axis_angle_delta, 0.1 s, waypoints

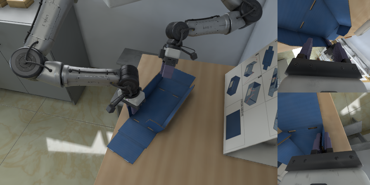R 395 -204 36, 4 3 -100, -88 -47 -5, 8. L 354 -30 121, 40 -48 -78, 75 -33 58, 63. Camera 869 -386 733, -59 26 -76, 44 90 -4

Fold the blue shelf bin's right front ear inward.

right position: 0.0 0.0 -0.2; rotation: 0.25 -0.93 0.26 0.2; gripper: 0.0
left position: -2.2 0.3 0.0; rotation: 0.00 0.56 0.83 14.4
